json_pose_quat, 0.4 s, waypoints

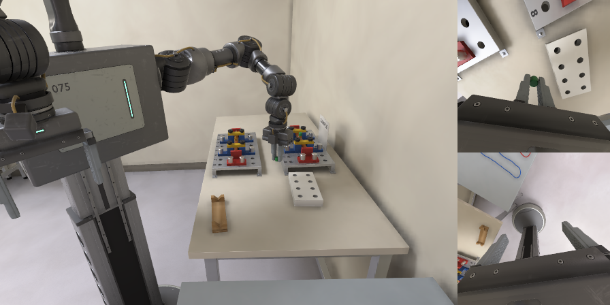R 352 -159 390, 0 0 -100, 0 -100 0, 110. L 244 578 120, 0 1 -100, 100 9 0, 16. Camera 801 -205 611, -66 61 -43, 70 71 -6
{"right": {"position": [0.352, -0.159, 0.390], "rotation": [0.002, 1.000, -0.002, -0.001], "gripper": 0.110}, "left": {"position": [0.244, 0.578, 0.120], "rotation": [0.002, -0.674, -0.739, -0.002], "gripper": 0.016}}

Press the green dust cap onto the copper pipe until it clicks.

{"left": {"position": [0.092, 0.621, 0.139], "rotation": [0.001, -0.525, -0.851, 0.000], "gripper": 0.000}}
